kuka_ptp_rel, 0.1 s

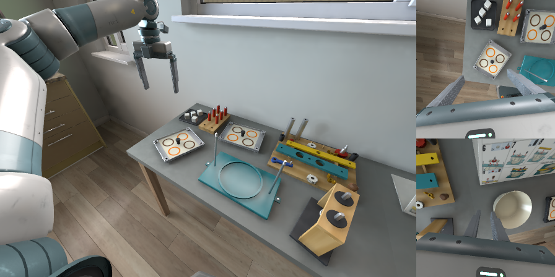R joints 129 74 -121 103 -83 101 -119, 491 -555 201, -9 -13 -99, -56 -81 15, 30. L joints 117 44 -103 72 -73 101 -152, 679 385 312, 0 0 -100, 0 -100 0, 128. Torso joints 638. Base. Head 16 41. Camera 136 22 572, 72 21 -66, 28 -96 0

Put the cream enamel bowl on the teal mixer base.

R: PTP_REL {A1 -0.94, A2 1.85, A3 -0.32, A4 -0.12, A5 -1.60, A6 -0.46, A7 0.18}
